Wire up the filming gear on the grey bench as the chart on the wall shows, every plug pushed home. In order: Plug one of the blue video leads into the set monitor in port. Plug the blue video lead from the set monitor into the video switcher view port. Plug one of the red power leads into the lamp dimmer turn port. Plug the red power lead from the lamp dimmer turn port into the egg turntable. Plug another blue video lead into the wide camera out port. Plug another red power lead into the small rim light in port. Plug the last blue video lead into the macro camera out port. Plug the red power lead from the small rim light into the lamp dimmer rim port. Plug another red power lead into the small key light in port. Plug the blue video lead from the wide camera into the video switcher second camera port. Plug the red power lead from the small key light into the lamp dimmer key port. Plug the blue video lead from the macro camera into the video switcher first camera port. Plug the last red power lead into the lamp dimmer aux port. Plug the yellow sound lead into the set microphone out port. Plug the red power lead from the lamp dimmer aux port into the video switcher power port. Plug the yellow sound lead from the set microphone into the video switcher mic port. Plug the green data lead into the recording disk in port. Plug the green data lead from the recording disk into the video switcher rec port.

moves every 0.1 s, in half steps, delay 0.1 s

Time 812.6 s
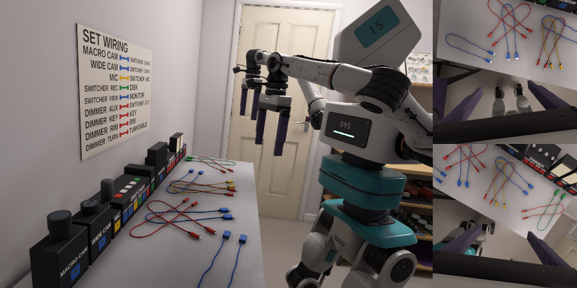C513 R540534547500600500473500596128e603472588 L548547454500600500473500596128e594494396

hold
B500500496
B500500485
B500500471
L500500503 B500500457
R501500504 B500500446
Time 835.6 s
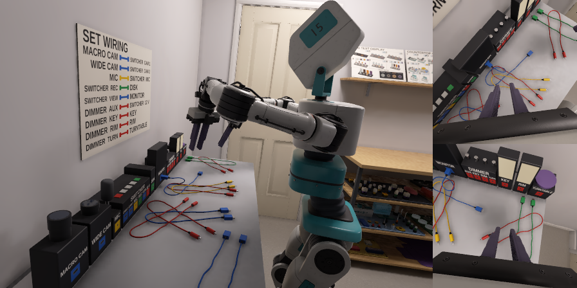C513 R513582592460592497491500600028e606522630 L485567509482596523579500561028e515511420

R506516476501432499500e497508500 L507546587508550503500
R507516478501432499500e490508498 L506544588510550502500
R506516476501432499500e483508496 L507544587510550502500
R507516478501432499500 L509544588510552502500
R510516478501432499500 L509546588510550502500
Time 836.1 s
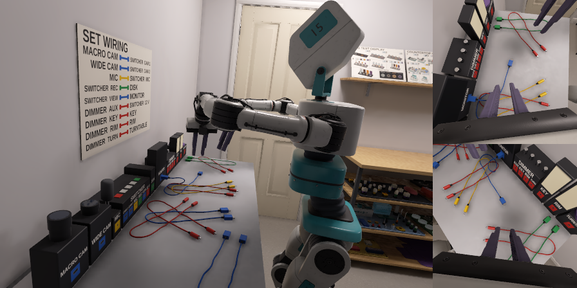C513 R514587586471592474433500574028e604524630 L487580533495593536599499517028e511521436

R510516481501432499500 L509548586508546501500
R510516481501432499500 L509548580507536502500
R510516481503432500500 L507546571504524502500
R510516481503432500500e455504479 L504536553503512500500
R510516484503432500500e450500477 L501526534
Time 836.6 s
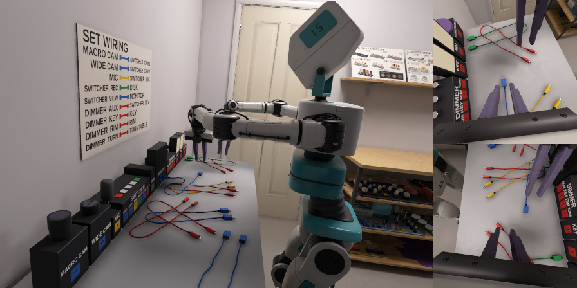C513 R517591580493593464402500518028e593528626 L490593555510591540598499478028e513532459

R510516484503432500500e453504474 L498512515
R509518486503434500500e456504475
R508514488501438501500 L499500499
R506512489501446501500
R503510492501462501500
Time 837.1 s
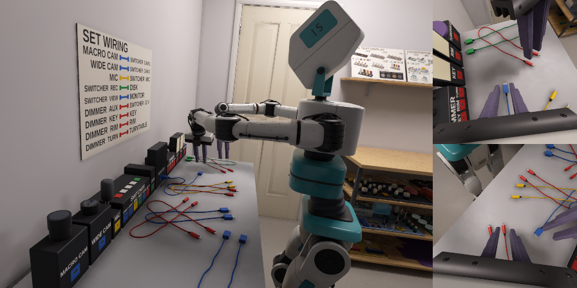C513 R519595576514594467408500462028e581528619 L490597560510591541597500477028e514534464

R502506496501476501500
R501502499501488501500
hold
hold
L500510500
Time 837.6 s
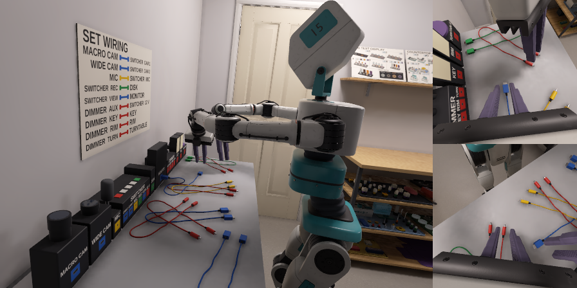C513 R520597575521594473421500439028e577529617 L490597560510591541597500477028e514534464

L499522499
L500536497
L500542497e501516499
L500546497e503516497
L500544500
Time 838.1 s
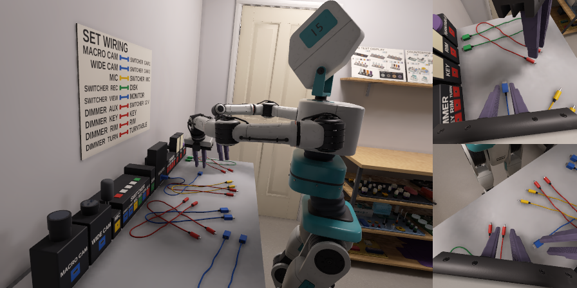C513 R520597575521594473421500439028e577529617 L490604559510591541597499477028e515538463

L500534500
L500526500
L500518500
L500514500
hold
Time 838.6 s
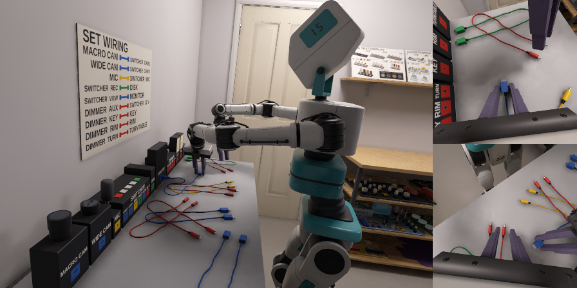C513 R520597575521594473421500439028e577529617 L490612559510591541597500477028e516542464

L500504500
hold
hold
L500504500500500500473
hold
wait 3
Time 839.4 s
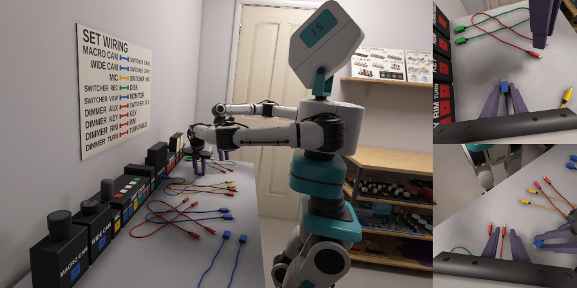C513 R520597575521594473421500439028e577529617 L490613559510591541597500477021e516542464

hold
L500496500
L500480500
L498452494500496500500
L494426481500490500500
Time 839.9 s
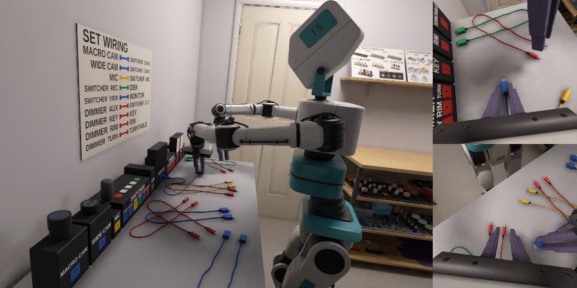C513 R520597575521594473421500439028e577529617 L490610559510591541597500477019e515541464

L490418461500480500500e479450443
L484428439500470500500e479448422
L480442427500462497500
L478452421500456497500
L477460416499456499500
